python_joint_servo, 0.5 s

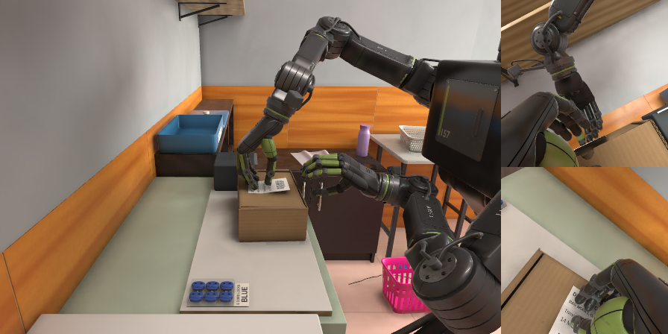R joints 115 14 -117 92 -90 59 -102, 514 3 107, -21 6 -98, 98 3 -20, 14, tips 15 36 124, 21 65 128, 4 64 127, -12 59 122, -28 61 109. L joints 49 23 -101 129 -57 -96 92, 398 -23 96, 86 -25 -45, -46 -1 -89, 46, tips 15 -16 125, 21 -78 126, 4 -77 126, -13 -77 122, -29 -80 111. Torso joints 374. Base. Camera 548 682 384, -1 -94 -34, -100 1 1
right.servo_j([2.012, 0.243, -2.043, 1.598, -1.566, 1.031, -1.782])
right.gripper.move(0.014)
right.move_thumb(0.015, 0.036, 0.124)
right.move_index(0.021, 0.065, 0.128)
right.move_middle(0.004, 0.064, 0.127)
right.move_ring(-0.012, 0.059, 0.122)
right.move_little(-0.028, 0.061, 0.109)
left.servo_j([0.855, 0.393, -1.765, 2.248, -0.992, -1.676, 1.602])
left.gripper.move(0.046)
left.move_thumb(0.015, -0.016, 0.125)
left.move_index(0.021, -0.078, 0.126)
left.move_middle(0.004, -0.077, 0.126)
left.move_ring(-0.013, -0.077, 0.122)
left.move_little(-0.029, -0.080, 0.111)
torso.move(0.374)
base.move(0.000, 0.000, 0.000)

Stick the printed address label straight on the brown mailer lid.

right.servo_j([2.056, 0.282, -2.056, 1.815, -1.627, 1.036, -1.602])
right.gripper.move(0.012)
right.move_index(0.021, 0.060, 0.126)
right.move_middle(0.003, 0.062, 0.127)
right.move_ring(-0.013, 0.060, 0.122)
right.move_little(-0.027, 0.061, 0.109)
left.servo_j([0.805, 0.399, -1.840, 2.242, -1.089, -1.650, 1.672])
left.gripper.move(0.070)
left.move_thumb(0.015, -0.004, 0.124)
left.move_index(0.021, -0.089, 0.125)
left.move_middle(0.004, -0.090, 0.126)
left.move_ring(-0.013, -0.090, 0.121)
left.move_little(-0.028, -0.092, 0.109)
